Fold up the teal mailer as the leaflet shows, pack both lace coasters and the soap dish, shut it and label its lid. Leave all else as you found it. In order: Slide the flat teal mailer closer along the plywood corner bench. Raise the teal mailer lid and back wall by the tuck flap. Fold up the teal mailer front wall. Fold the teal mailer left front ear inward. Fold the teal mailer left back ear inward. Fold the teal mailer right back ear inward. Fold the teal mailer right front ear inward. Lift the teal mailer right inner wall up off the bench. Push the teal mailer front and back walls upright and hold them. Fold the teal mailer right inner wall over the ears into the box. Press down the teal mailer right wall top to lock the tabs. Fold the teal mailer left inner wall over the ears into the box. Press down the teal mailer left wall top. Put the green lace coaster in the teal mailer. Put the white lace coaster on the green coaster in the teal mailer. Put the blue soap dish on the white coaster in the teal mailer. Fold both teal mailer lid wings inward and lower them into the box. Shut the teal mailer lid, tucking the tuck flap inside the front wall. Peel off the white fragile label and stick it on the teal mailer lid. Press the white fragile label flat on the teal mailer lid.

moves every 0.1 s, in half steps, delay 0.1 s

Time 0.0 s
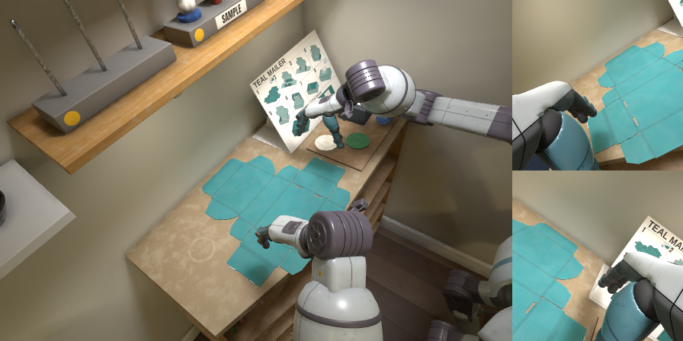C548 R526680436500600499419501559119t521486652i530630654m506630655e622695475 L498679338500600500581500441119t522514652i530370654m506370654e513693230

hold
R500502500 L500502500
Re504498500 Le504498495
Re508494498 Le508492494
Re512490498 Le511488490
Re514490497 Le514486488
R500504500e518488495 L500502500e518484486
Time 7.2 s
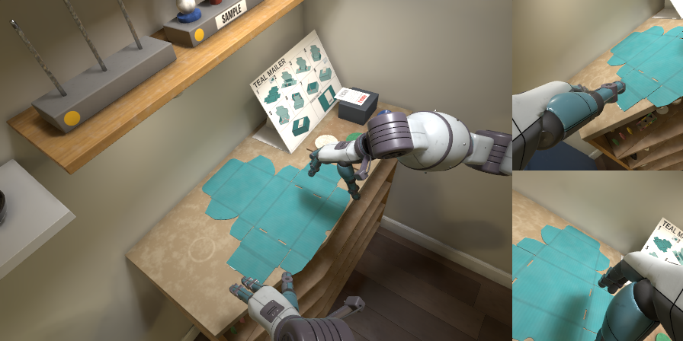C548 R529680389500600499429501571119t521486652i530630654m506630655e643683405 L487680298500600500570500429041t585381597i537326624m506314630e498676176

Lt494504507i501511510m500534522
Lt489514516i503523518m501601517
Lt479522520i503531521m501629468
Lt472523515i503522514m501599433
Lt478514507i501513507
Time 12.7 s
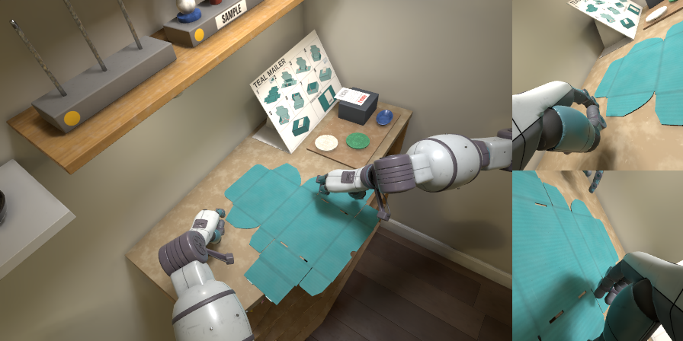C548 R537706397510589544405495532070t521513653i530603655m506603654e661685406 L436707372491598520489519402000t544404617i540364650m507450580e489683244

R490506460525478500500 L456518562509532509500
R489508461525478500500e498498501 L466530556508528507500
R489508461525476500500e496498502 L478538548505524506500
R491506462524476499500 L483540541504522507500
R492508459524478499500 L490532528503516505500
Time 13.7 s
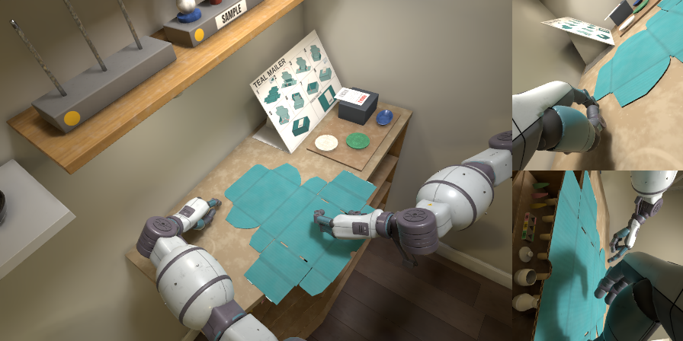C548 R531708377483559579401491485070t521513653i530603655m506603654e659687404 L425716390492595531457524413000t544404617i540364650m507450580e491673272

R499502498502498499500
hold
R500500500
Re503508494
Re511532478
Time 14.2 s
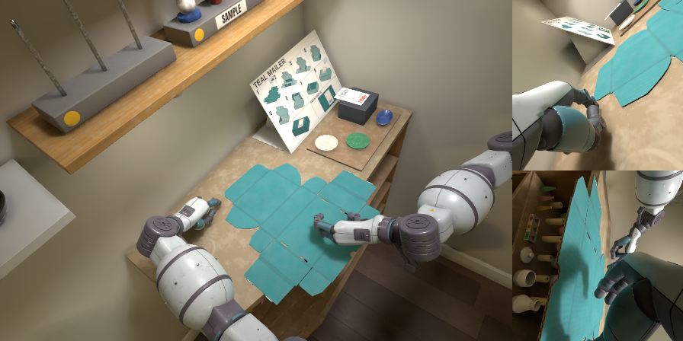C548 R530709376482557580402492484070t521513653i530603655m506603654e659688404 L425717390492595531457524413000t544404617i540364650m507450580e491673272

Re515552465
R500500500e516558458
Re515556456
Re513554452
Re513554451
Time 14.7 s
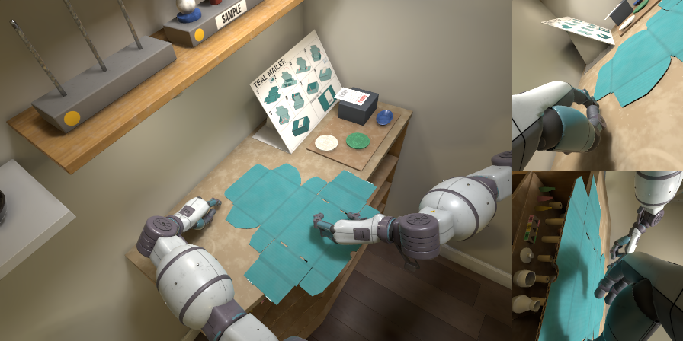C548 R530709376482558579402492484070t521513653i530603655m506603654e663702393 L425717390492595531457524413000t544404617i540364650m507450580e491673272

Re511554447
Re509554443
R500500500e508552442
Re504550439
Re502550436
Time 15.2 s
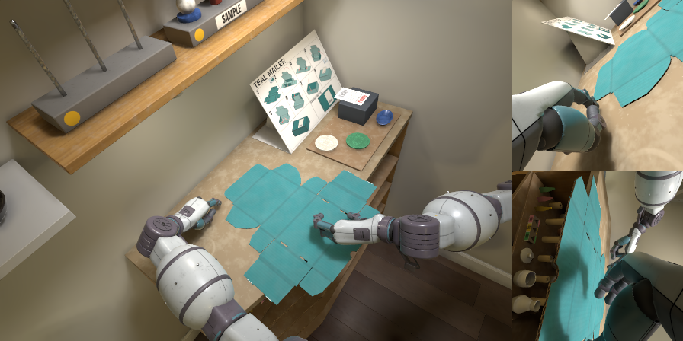C548 R530709376482558579402492483070t521513653i530603655m506603654e665716377 L425717390492595531457524413000t544404617i540364650m507450580e491673272

Re501548434
R500500500e501546432
Re498532449
R500500500
hold
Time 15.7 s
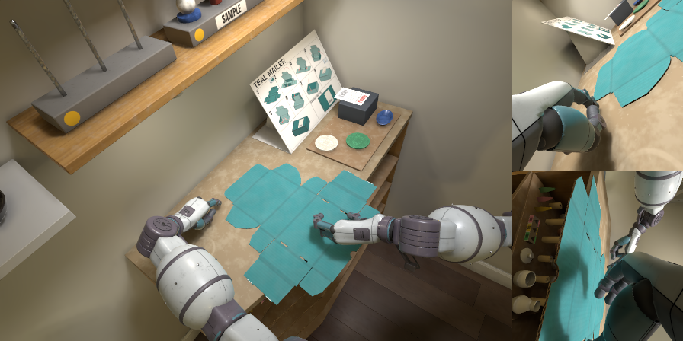C548 R530709376481558579402491483070t521513653i530603655m506603654e665726364 L425717390492595531457524413000t544404617i540364650m507450580e491673272

hold
R500514500 L503500501
R500526500501500502500 L504500503500498500500
R502528499
R502522499503500501500
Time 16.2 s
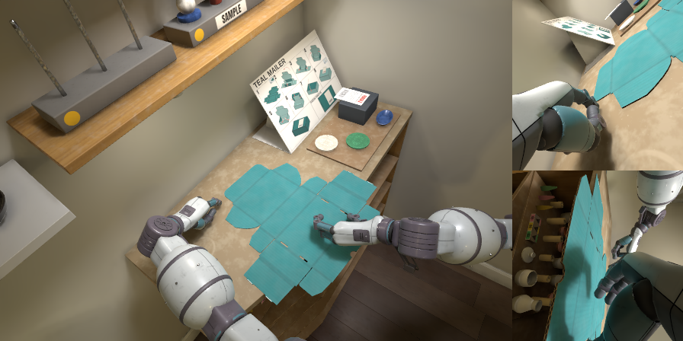C548 R530712376481557580402491484070t521513653i530603655m506603654e668726362 L426717390492595531457524413000t544404617i540364650m507450580e491673271

R501512497506498508500
R503506496509498513500
R504504498513500516500
R504504498514500518500t504500500
R504506498514500518500
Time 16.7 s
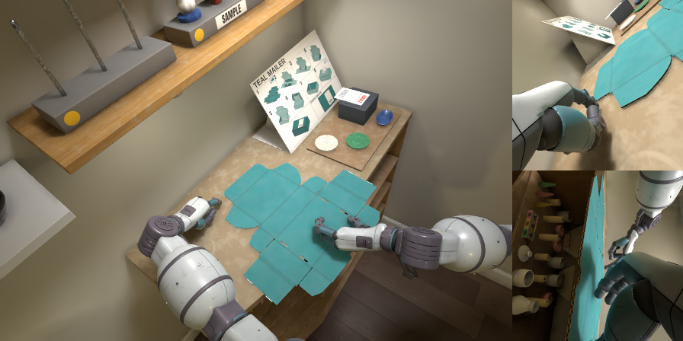C548 R531714376476549584403483482070t518513653i530603655m506603654e675728358 L426716390492595531457524413000t544404617i540364650m507450580e491673271

R504506498514500518500t505500501 L502500504
Rt505500501 L510500515
Rt505500501 L521500527
Rt505500500 L527502535
Rt505500500 L527502535
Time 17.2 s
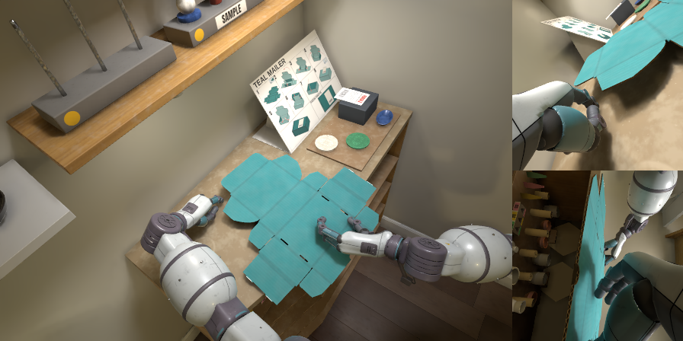C548 R531714376472540587405476481070t520513653i530603655m506603654e679730355 L429716394492595531457524413000t544404617i540364650m507450580e492674274

Rt505500500 L527502534
Rt505500500 L524500533
R496500502492500493500 L516502521
R496500505484500483500
R493502504483500480500
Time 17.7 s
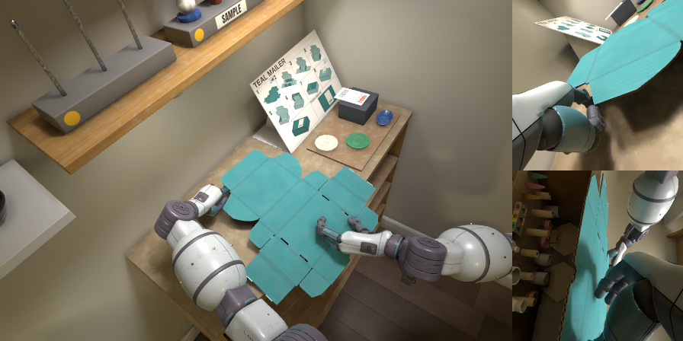C548 R531714376474544586404479482070t522513653i530603655m506603654e676729357 L435717402491595530457524413000t544404617i540364650m507450580e494674278

R493504504482500478500e459488530
R494506505482500478500e457486529
R496508505483500480500
R497508504488500486500i503501500
hold
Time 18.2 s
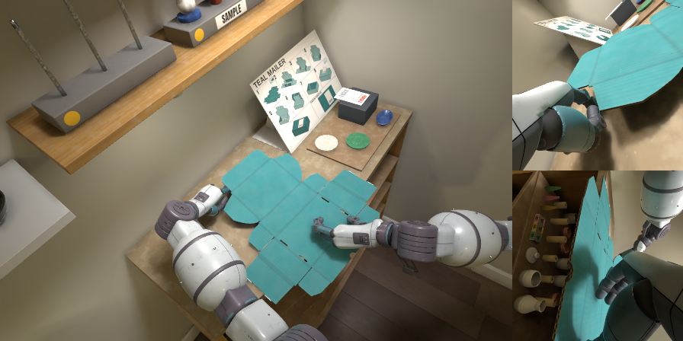C548 R530714376483559578402494483071t522512653i528603654m506603654e666726363 L435717402491595531457524413000t544404617i540364650m507450580e494674278

hold
Rt502501501i504501501
L500498500501500497500i501499500
R498512501498500496500i505500501 L504492498509502486500
R498512501t501500500 L507486496517502477500
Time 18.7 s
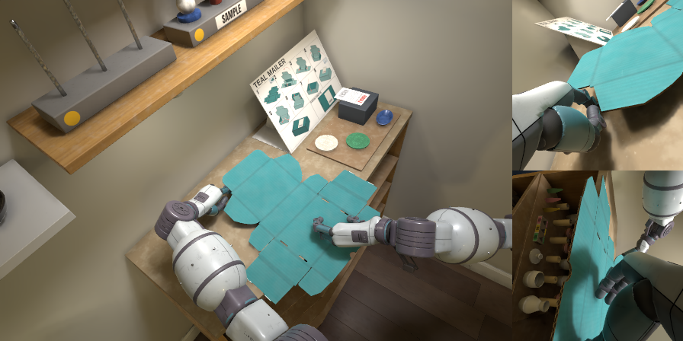C548 R530714377483560578402494483070t523513654i528603655m506603654e666726363 L435716401496594533458528414000t544404617i540364650m507450580e495674278

R498512501498500496500 L509484495521504471500
L511484494523504470500i500499499
Rt501500499 L512478496523504470500
Rt500500499i505502500 L514474493521506471500
L517456489521510475500
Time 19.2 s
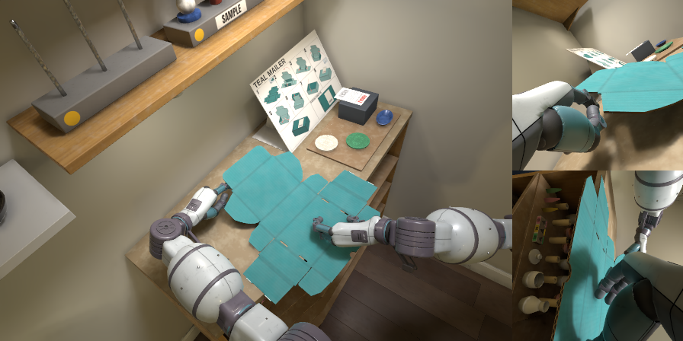C548 R530714377483561578402494484070t522512653i529602655m506603654e666726363 L440709400521583552466556424000t544404617i540364650m507450580e496676279

L523442483517514480500e493494495
Rt500501500 L527428479508518489500e487492484
L533420472501520497500
L541422465499520503500
Rt500500501 L546426462496520505500
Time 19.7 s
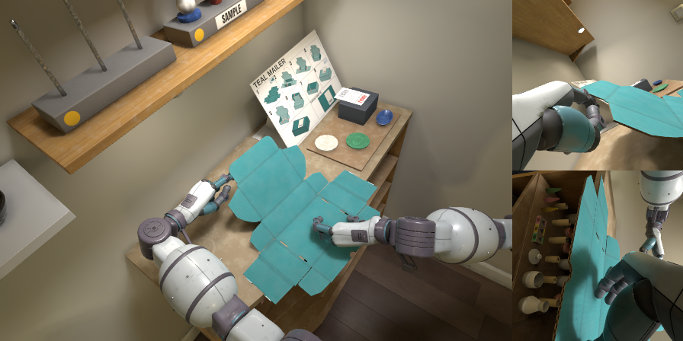C548 R530714377483561578402493484070t522513653i530603654m506603654e666726363 L449689393535577553459564434000t544404617i540364650m507450580e494677273

L553436459494516505500
Rt499500501 L559442458492514506500
L564452455492514506500
Ri504502501 L571456454494512505500e493516452
L573466450494510505500
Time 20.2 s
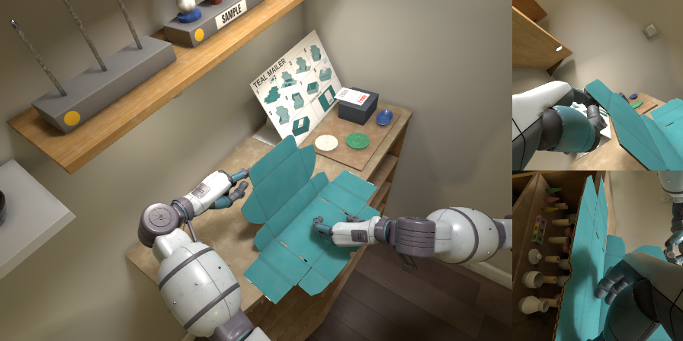C548 R530714377483561578402493484070t521513654i530603655m506603654e666726363 L466674381536583543447556436000t544404617i540363649m507450580e492682261

Rt500500499 L574476448492510506500
Ri504503500 L576488447492508506500
L576494447491504505500t501500500i500501500
L574504443491502505500
L570510441494502505500
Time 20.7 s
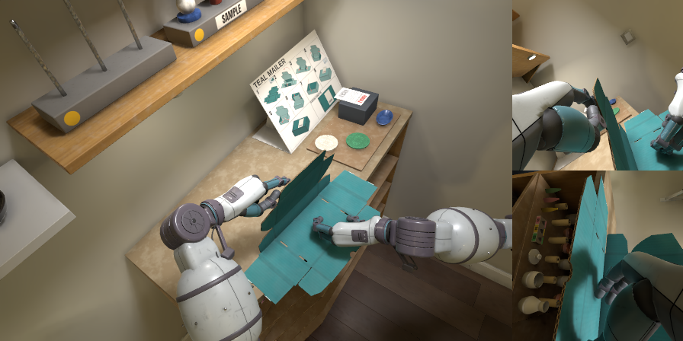C548 R530714377483561578402493484070t521513653i530603655m506603654e666726363 L487671365531589535440546435000t544405617i540364649m507450580e492689244

L567520438493502504500t501499500
L562530438493500504500e509522427
L554538444495500503500e513522430
L548540450e518524439
L543542457497502499500
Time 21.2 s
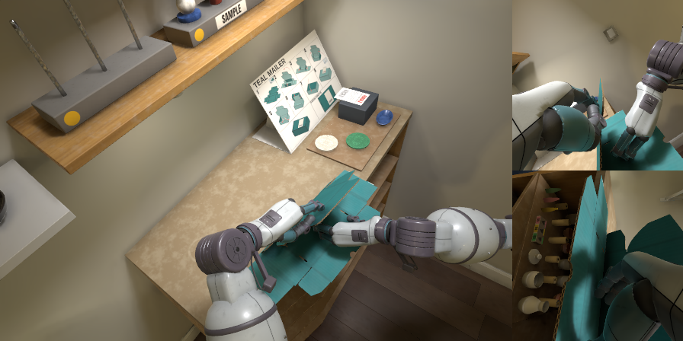C548 R530714377483561578402493484070t521513653i530603655m506603654e666726363 L504679349527591530438541433000t545404617i540364649m507450580e496695225

L535540464496502502500
L520526478t499500500i500501501
hold
hold
Li500500501
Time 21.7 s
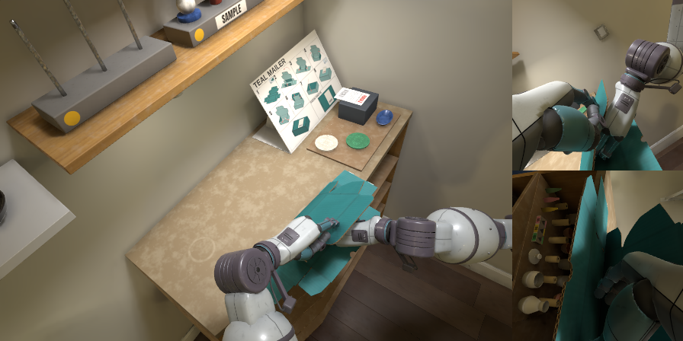C548 R530714377483561578402493484070t521513653i530603655m506603654e666726363 L510684344526592529438539432000t544404617i540364650m507450580e499698219

Li500499500
hold
Lt500501500
L496504502i501499499
hold
Ri503503500 Li501500500
Li500501500
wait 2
Li500501500
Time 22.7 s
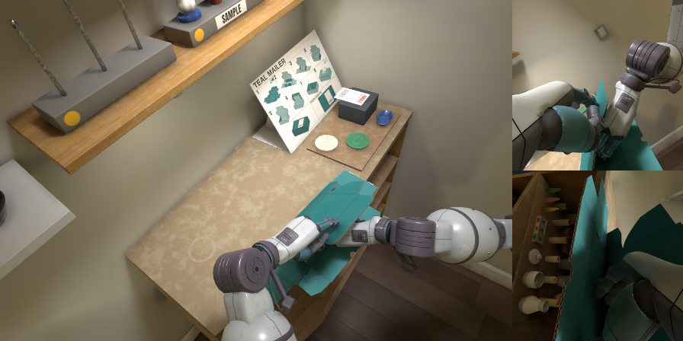C548 R530714377483561578402493484070t521513653i530603654m506603654e666726363 L509684344526592529437539432000t544405617i540364649m507450580e499698219

hold
Li500502501
Ri504503500
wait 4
Ri504502501
L481490510
L450466529501500497500
L424454544504500495500
L416456551504500495500
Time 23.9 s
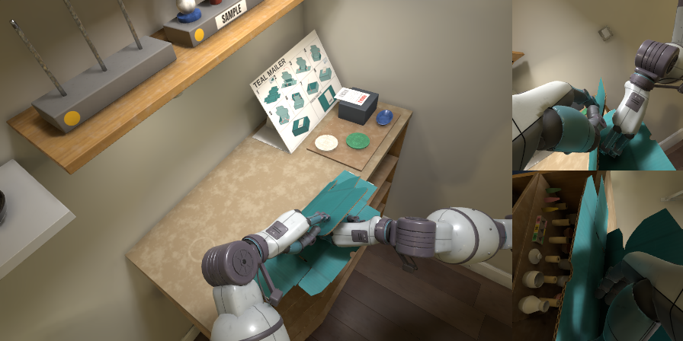C548 R530714377483561578402493484070t521513653i530603655m506603654e666726363 L500678349528591530438541433000t544405617i540364650m507450580e495694227

L415466553504500495500
L413478554506500495500
L412490555508498494500i500499500
L411496558510498493500
L407500551510498493500
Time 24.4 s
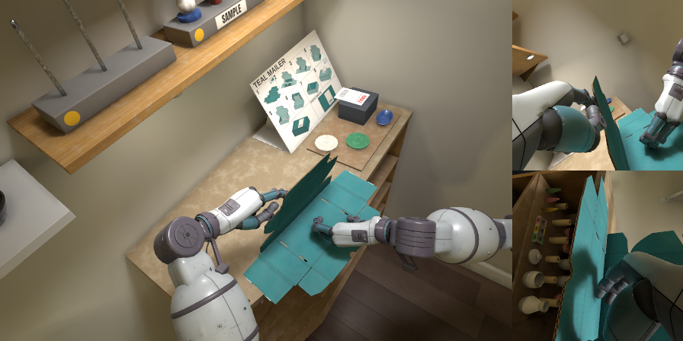C548 R530714377483561578402493484070t521513653i530603655m506603654e666726363 L476672364534587536441550436000t544405617i540364650m507450580e491686246

L401506536508496494500
L404514510506492495500
Ri505503500 L415522479507490496500
L453526450505488497500
L508526428505488497500e513550405
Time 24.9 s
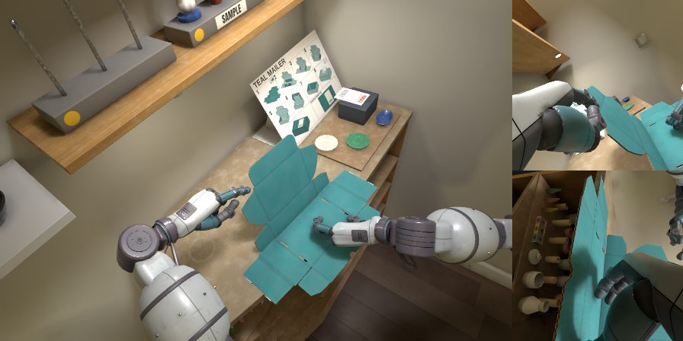C548 R530714377483561578402493484070t521513653i530603655m506603654e666726363 L455675363537582544449558436000t544405617i540364650m507450580e489682250

L534520435504490498500
L521508467
Ri504503500
L498504505
hold
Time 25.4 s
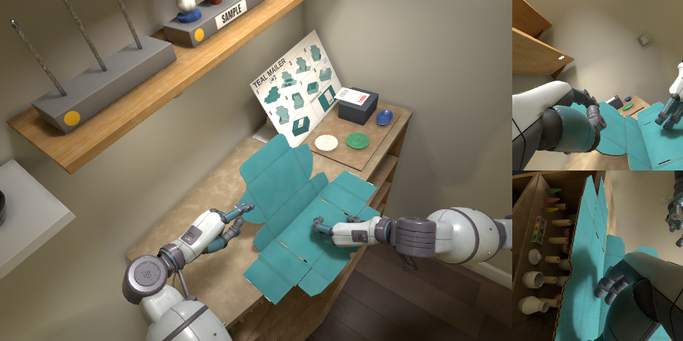C548 R530714377483561578402493483071t521513653i530604654m506603654e666726363 L460677355536581547452559435000t544405617i540364650m507450580e492689237

R498500501496498493500t500497500i504506500m500503500 L512506480502498499500
R497478504494496492500t500493500i504510500m500507500 L535514446504492498500
R492470506487490489500t500490500i503515499m500510500 L553522420505490497500
R489476510482484487500t500488500i498511500m500511500 L563522413507490496500
R490490515476482485500t500488500i496508500m500511500 L569530421506490495500
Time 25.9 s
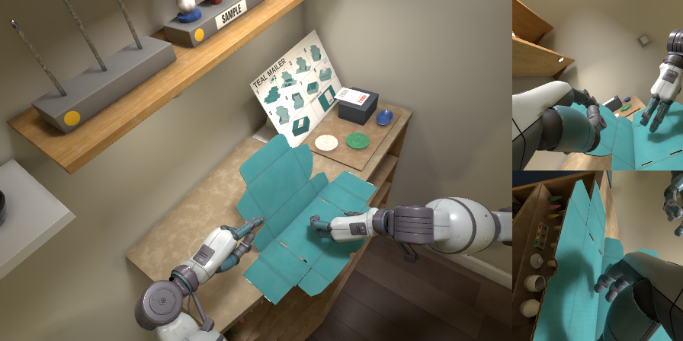C548 R528709377482569570403498476092t521504653i534618654m506613655e661722369 L470681341533579552457562434000t544405617i540364650m507450580e500699217

R489496517475482486500t500488500i496506501m500511500 L572542431508488494500
R489498517473482487500t500489500i498506501m500511500 L571552442509488495500
R488498515473480487500t501491499m500510500 L574562452511490494500
R486498516475480486500i500505499m500507500 L575568467511490492500
R486498516475482486500i500504499 L575576479510490493500
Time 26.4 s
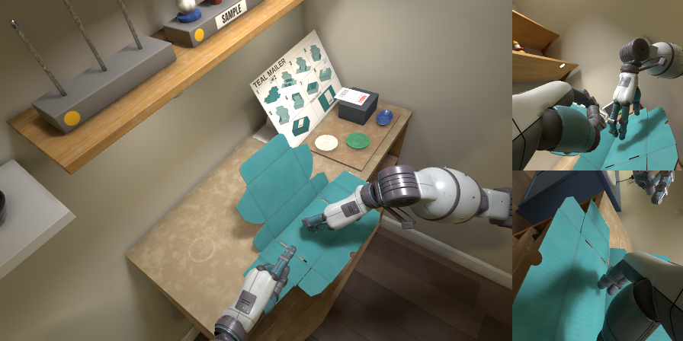C548 R525709381480585549409503459119t522487652i530627654m506629655e656714380 L490695327530572563468569435000t544405617i540364650m507450580e523714194

R487498518472482485500t500499500 L574578486511490494500
R487500518472482485500 L573578489512490494500
R486500516475482486500 L573580489512490494500
R485500515476482488500 L573580489512488496500e616536471
R487504514476482488500 L571580490510488497500
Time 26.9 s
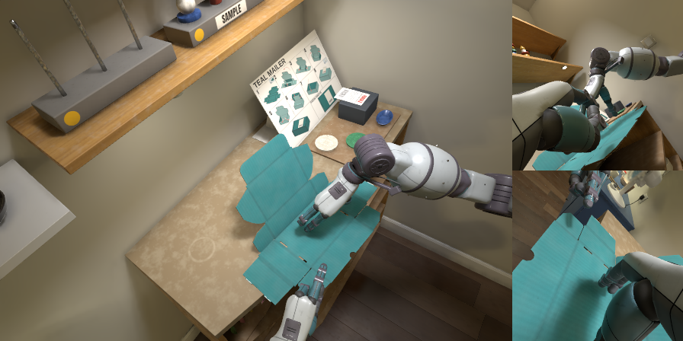C548 R522709384486596523418502443119t522486652i530630654m506630655e648707386 L510716324526563573478577441000t544405617i540364650m507450580e553727185

R489514513478484489500 L569582493509490495500
R492514511485488492500 L556588503507494496500
R497508506491496496500 L537594515504498498500
R496508502497500499500 L521574518
R497518499 L507536510
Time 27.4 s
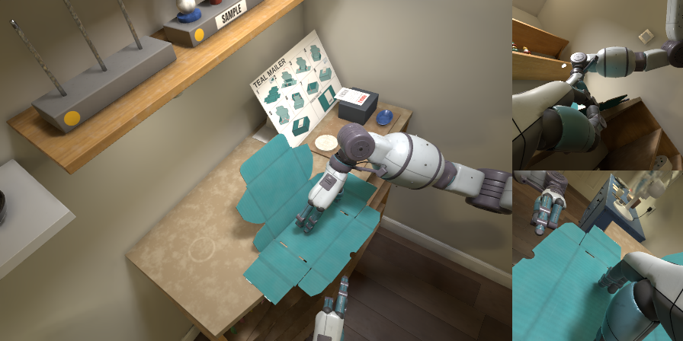C548 R520712385490599510424499436119t522486652i530630654m506630655e643705387 L522739326523558578483581444000t544405617i540364650m507450580e575733187

R500524500
R502526499
R502526499
hold
R498522501502500495500
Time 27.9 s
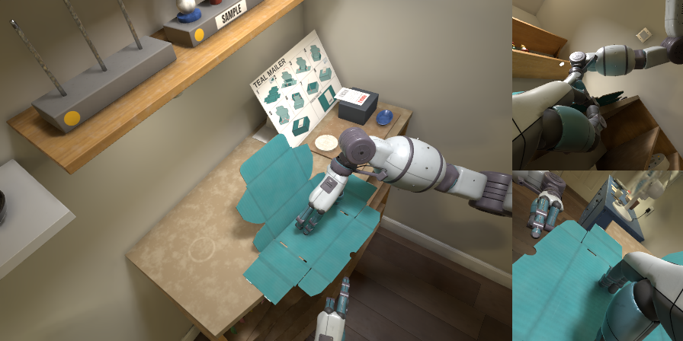C548 R520714385488599510423497436119t520486652i530630653m505630654e645707386 L523739326523559578483581444000t544405617i540364650m507450580e575733187

hold
R501522502m501500501
Rt502501501
L498502505
L493504526
Rm502500501 L487504545
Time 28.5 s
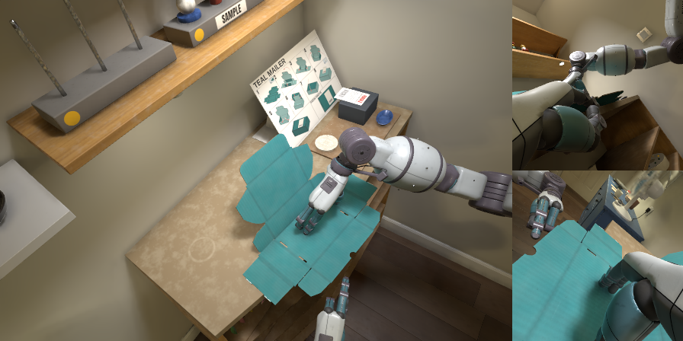C548 R520714385488599510423497436119t520486652i530630653m505630654e645707386 L522740328523559578483581444000t544405617i540364650m507450580e574733189

L487492545498500501500
Rt503501500 L491474534496500500500
L491456518492500502500
L490442507490500503500
Rt504501500 L486438507486500503500
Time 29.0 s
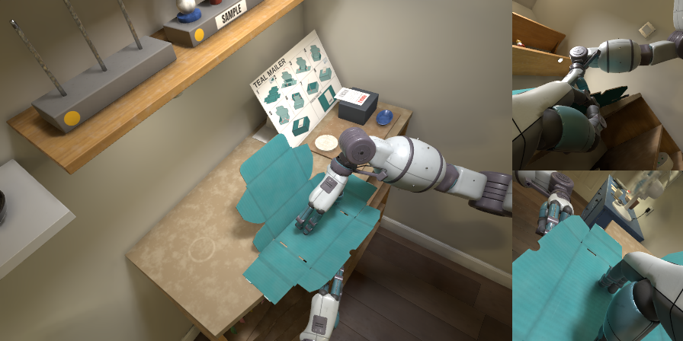C548 R520714385488599510423497436119t521486651i530630653m505630654e645707386 L520732335522563575482578440000t544405617i540365650m507450580e565733192

Rt505501500 L481438510482498505500m500501500
R500522500i500499500m502500501 L472442515480496506500i500498499
Rt505497500m502500502 L466448522478496505500
Rt505493498 L460456528474496507500i499497498
Rt504491497 L456466532472494508500i499496498
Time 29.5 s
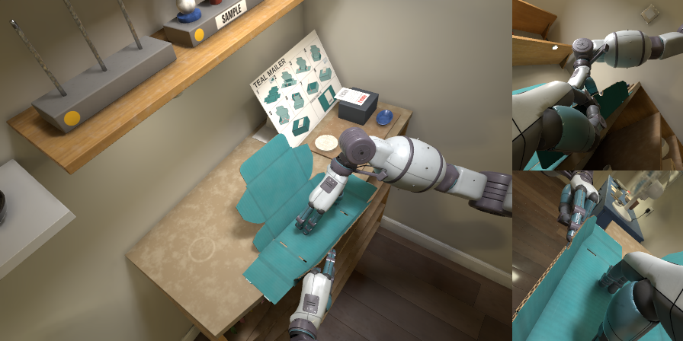C548 R520714385487599510423497436119t522485651i530630653m506630655e645707386 L513718339517578561479563425000t544405617i541367651m507451580e543725192

Rt503496498 L454480538471494506500i498495498m500499500
Rt502498499i500499501 L456492537471492506500
Rt501501500 L472498524
Rt502500500 L489502508494496501500i496498499
Rt501500500
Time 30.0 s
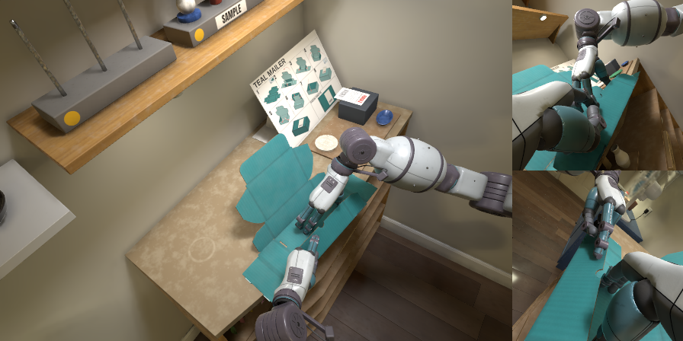C548 R520714385487599509423496436119t525481649i530629654m506631655e646707385 L505715345511588547480548415000t544405617i541362648m507450580e528720200

L496504502i496500500
Rt501500500
Rt500501500
Rm503499500 Li498501501
Rt500499499 Li498502501
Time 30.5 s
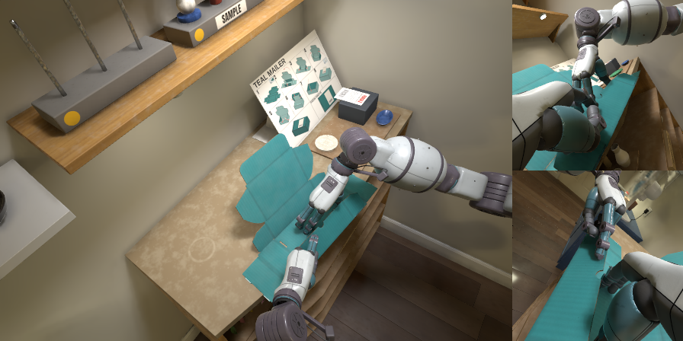C548 R520714385487599509423496436119t524481649i530629654m505631655e646707385 L505714345510588547480548415000t544405617i540361648m507450580e528720200

Rt498499499i500500499
Rt499500500 Li498503502
Rt498501500 Li498503502
Rt500502501i500496502 Li498504502
Rt503502501i500493503 Li498502501
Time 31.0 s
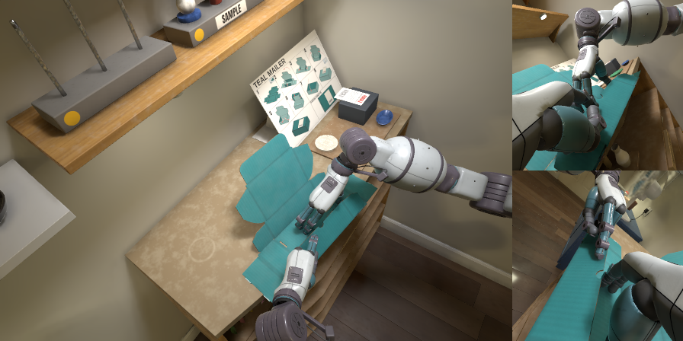C548 R520714385487599509423496436119t522479648i530630653m506631654e646707385 L505714345510588547480548415000t544405617i540362649m507450580e528720200

Rt502503501i500491503 Li499504501
Rt502504502i500494502m503498502 Li499502501
Rt500507503i500494502 Li499504501
Rt503507503i500494501
Rt500508503 Li499503501
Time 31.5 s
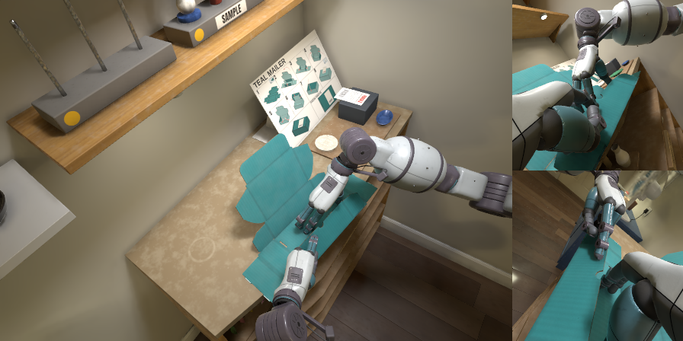C548 R520714385487599509423496436119t524481649i530627654m506631655e645707385 L505714345511588547480548415000t544405617i540363649m507450580e528720200

Rt503508503 Li499504501
Rt502508503i500494502
Rt504508503 Li499505501
Rt505508503i500492502
Rt502509503i500492502m503497501
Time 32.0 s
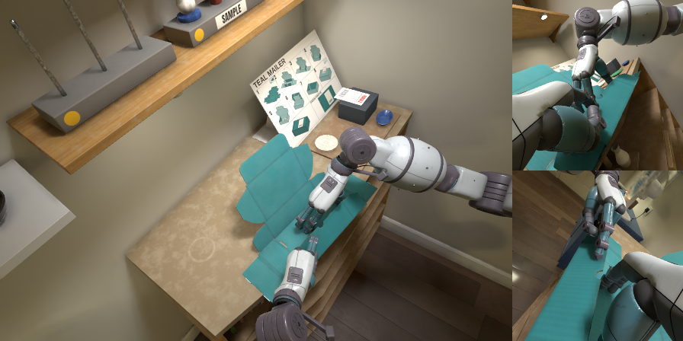C548 R520714385488599510423497436119t525483651i530626655m506631655e645707386 L505714345511588547480548415000t544405617i540364649m507450580e528720200

Rt501509503 Li499504502
Rt500510502i500491502 Li499505502
Rm503497500
Rt501510502 Li499503501
Ri501490502
Rt501509502i501489502m501498500
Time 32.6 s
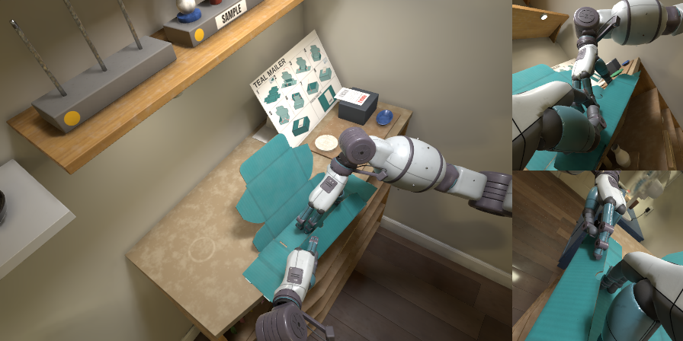C548 R520714385488599510423497436119t524486651i529626654m507630655e645707386 L505714344511588547480548415000t544405617i540365650m507450580e528720200

hold
Ri501488503 Li498502501
Rt501509502i502487503m500499500
Rt501509502 L498506501i498501501
Ri502486503m499500500 L509510486507502496500
Rt501506501i502487503m499500501 L521514467521506493500
Rt501504500i502487503 L516526444528508492500
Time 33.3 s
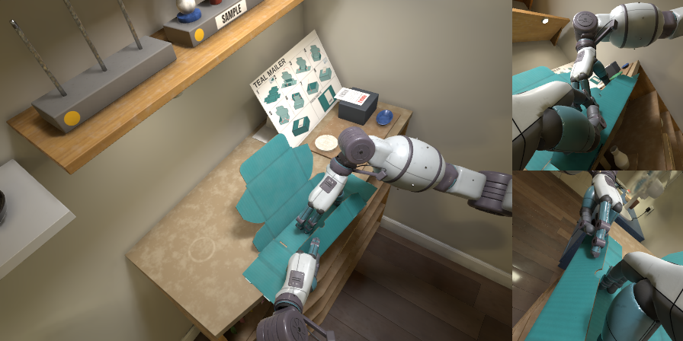C548 R520714385489599509423497436119t524488652i529625655m507629654e644707386 L507716341514584553479555419000t544405617i539365650m507450580e533721195

Rt500504500i502486503m499501500 L500538430526506493500i500501501e578518437
Ri502487503 L480540427517500493500
Rt501503500m499501500 L467536429509494495500i501499499
Rt502503501i503488503 L456526433501490497500i501499499
L447522437496488497500i501498499
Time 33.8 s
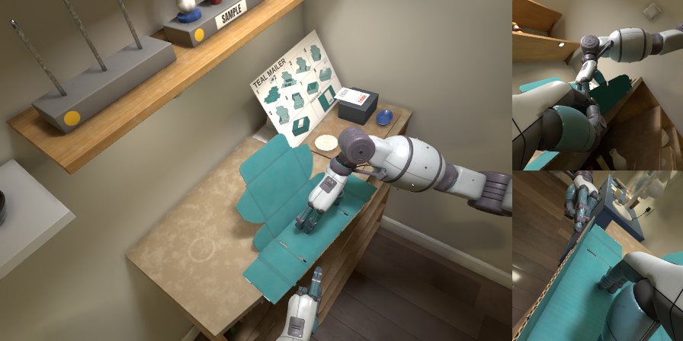C548 R520714385489599509423497436119t524487651i529624655m506630655e644707386 L502724322516575564483566427000t544405617i539365650m507450580e549723180

R501526502t502504501 L445510468492490497500
Ri503489502 L448496509487498498500
Ri503490502 L459482535481504494500
Rt501504501i503490502 L473476539473504487500
L486472534468504483500i500499499
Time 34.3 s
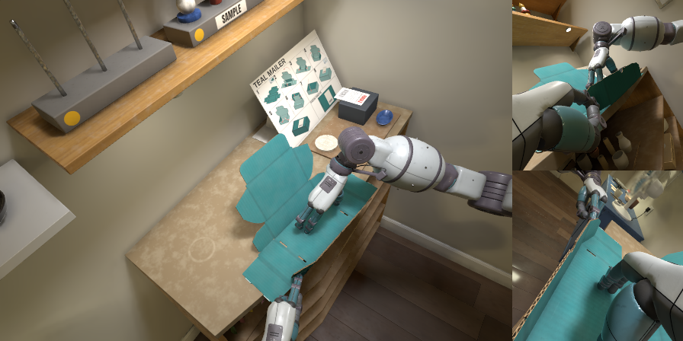C548 R520714385489599509423497436119t524487651i530624655m506630655e644707386 L491722322520582554488556418000t544405617i541364650m507450580e534716182

L496472531470506482500
L503472532470506482500
L509474534471508479500i500498499
L513476534471510479500i500498499
Rt500504500 L518480529472510481500
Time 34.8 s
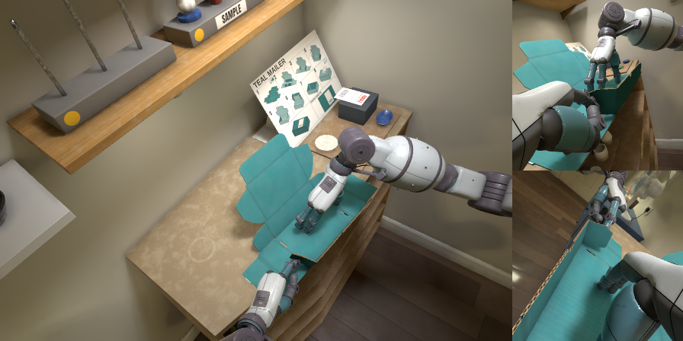C548 R520714385488599509423497436119t524487651i530624655m506630655e644707386 L493714329539588527489533406000t544405617i540365650m507450580e513707194

L519484528475514482500i500497499
L521488527475518482500
Rt500504501 L526496527478522484500
L533504524484528490500i501498499
L526506516490522494500
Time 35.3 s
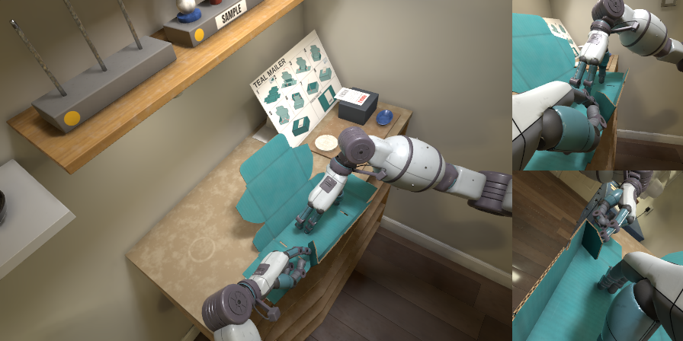C548 R520714385489599509423497436119t524487651i530624655m506630655e644707386 L501712335553585499475515404000t544405617i539363649m507450580e504703212

Ri502489503 L508502507496510497500
Li501500500
Rt499504501i502489502 L498502501i501501501
Ri502490502 Li501502501
Ri502492502 Li501502501
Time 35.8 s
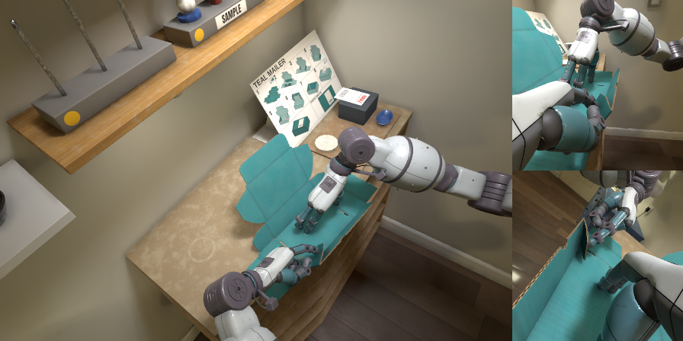C548 R520714385488599509423497436119t524487651i530623655m506630655e644707386 L503712335554584496471514405000t544405617i540362649m507450580e503702215

Ri502492502 Li501502501
hold
Ri502493501 L497502504i500502501
Ri502494501
Ri502495501 L499504503
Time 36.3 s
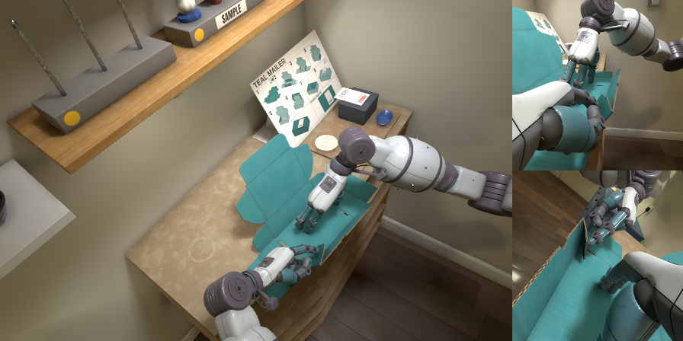C548 R520714385489599509423497436119t524488651i530624655m506630655e644707386 L503712335554584496471514405000t544405617i541364650m507450580e503702215

Rt499504501i502493502
hold
Ri502492502 Li499501500
Rt498504500
Ri503493501 Li499501500
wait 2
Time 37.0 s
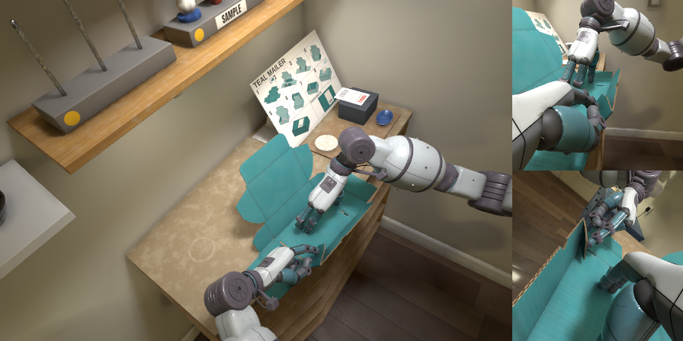C548 R520714385489599509423497436119t523488651i530625655m506630655e644707386 L503712335554584496471514405000t544405617i540364650m507450580e503702215

Ri502488504
Ri502487504
Ri502486504
Rt498504501i502490502
Ri502492502
